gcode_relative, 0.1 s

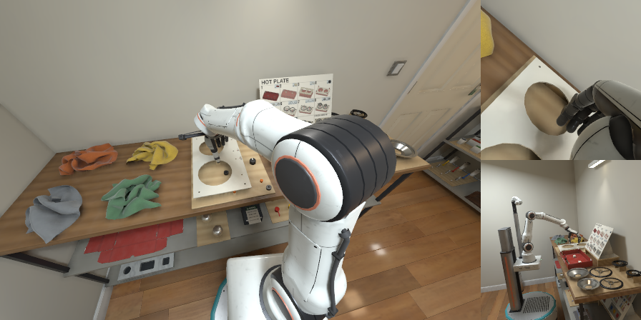R 623 215 83, 1 -10 -99, 100 10 0, 85, tips 22 13 177, 30 120 178, 6 120 178, -17 121 172, -39 124 155. Base. Head -5 45. Camera 22 150 621, 70 -6 -71, -9 -100 0

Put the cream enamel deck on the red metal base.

G91 G1 X0.4 Y1.0 Z-0.7
